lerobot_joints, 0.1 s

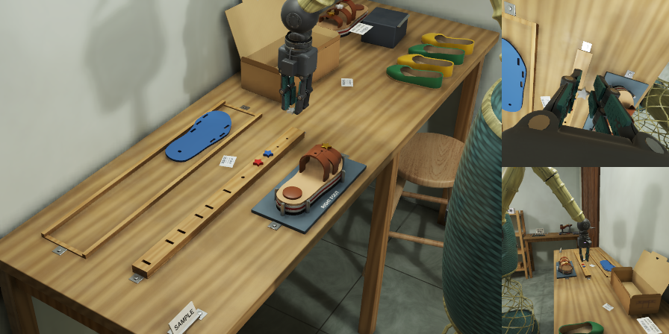R joints 151 12 -4 116 -15 -35 100, 654 -324 130, 1 0 -100, -99 12 -1, 24. Torso joints 558. Base. Camera 41 1175 1080, 36 -73 -58, -90 -44 0
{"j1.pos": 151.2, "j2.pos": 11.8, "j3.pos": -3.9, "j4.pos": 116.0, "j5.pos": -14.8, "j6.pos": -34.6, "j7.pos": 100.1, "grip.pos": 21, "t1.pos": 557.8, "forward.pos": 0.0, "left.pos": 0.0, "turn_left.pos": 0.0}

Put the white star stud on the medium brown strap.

{"j1.pos": 156.1, "j2.pos": 10.1, "j3.pos": -2.8, "j4.pos": 119.9, "j5.pos": -13.6, "j6.pos": -36.0, "j7.pos": 101.5, "grip.pos": 14, "t1.pos": 557.0, "forward.pos": -0.1, "left.pos": 0.0, "turn_left.pos": 0.0}
